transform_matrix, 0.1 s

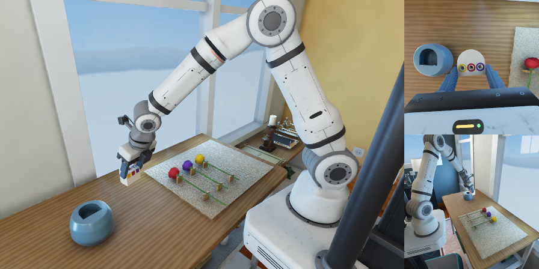R 477 399 176, 37 13 -92, 34 -94 0, 56. Camera -157 617 616, 71 -56 -43, -60 -80 4
matrix: 0.865 0.344 0.366 0.477 0.318 -0.939 0.131 0.399 0.389 0.003 -0.921 0.176; gripper: 0.056

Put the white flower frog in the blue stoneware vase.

matrix: 0.876 0.311 0.370 0.465 0.287 -0.950 0.118 0.454 0.388 0.003 -0.922 0.173; gripper: 0.042
